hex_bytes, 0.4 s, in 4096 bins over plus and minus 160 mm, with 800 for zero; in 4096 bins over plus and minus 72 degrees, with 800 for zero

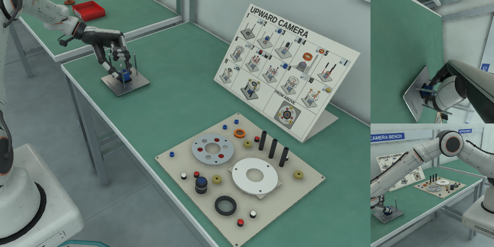R -232 680 1024, 48 69 -55, 74 2 67, 13, tips 24 41 177, 25 88 179, 10 64 88, -15 61 79, -31 59 72. Camera 720, 0 68 73, 100 0 0

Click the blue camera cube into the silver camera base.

7FC7F17F4802831839D8F8037A37F87FD8647F98017F98218057ED81E7F57F8814
